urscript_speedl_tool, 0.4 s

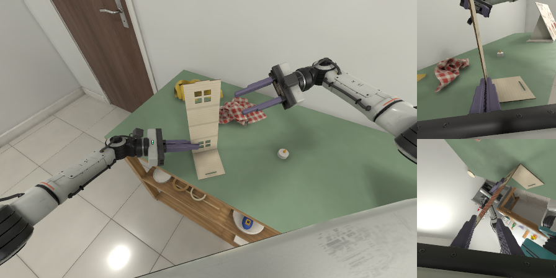R 103 344 409, -94 23 -27, 35 45 -82, 50. L -49 514 372, 94 26 23, 24 0 -97, 2. Base. Head -14 52. Camera 1348, 0 79 61, 100 0 0

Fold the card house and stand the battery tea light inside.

speedl(in_tool([-0.021, -0.010, 0.032, 0.20, -0.49, 0.47]), a=5) # right
rq_move(156) # right
speedl(in_tool([0.000, 0.000, 0.000, 0.00, 0.00, 0.00]), a=5) # left
rq_move(255) # left
set_base([0.000, 0.000, 0.000])
set_head([0.00, 0.00])
